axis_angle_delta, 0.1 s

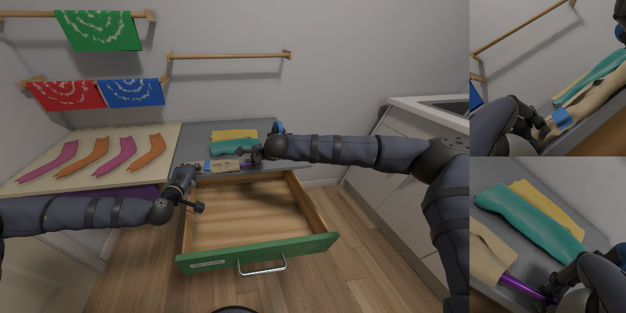R 617 -87 821, 12 2 -99, 98 12 12, 0, tips 14 45 123, 24 49 125, 6 51 124, -10 43 56, -22 42 51. L 573 147 800, 65 -16 -74, -74 10 -67, 17, tips 15 -27 124, 15 -76 125, 6 -43 74, -10 -40 66, -21 -39 60. Base. Head 0 39. Camera 136 0 1256, 78 0 -63, 0 -100 0

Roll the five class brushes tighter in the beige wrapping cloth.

right position: 0.0 0.0 0.0; thumb: 0.3 1.5 -0.7; index: -0.3 -0.8 -0.4; middle: 0.0 -0.6 -0.3; ring: 0.0 -0.1 0.0; little: 0.0 0.0 0.0
left position: -0.1 0.0 0.0; rotation: 0.27 0.96 0.00 0.2; gripper: 1.5; thumb: 0.0 -0.3 0.0; index: -0.1 0.0 0.0; middle: -0.1 0.0 0.0; ring: 0.0 0.0 0.0; little: 0.0 0.0 0.0
base: 0.0 0.0 0.0
